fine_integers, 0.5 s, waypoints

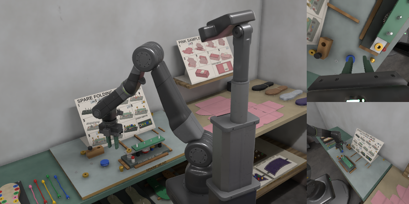R 428 288 919, 0 0 -100, -74 -68 0, 30. Base. Camera -876 551 1699, 86 -33 -39, -38 -92 -7
42818,28799,91931,28740,-12615,66,3021,0,0,0

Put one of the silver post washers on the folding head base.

44431,48175,86277,31213,-3611,55,3021,18,-13,0
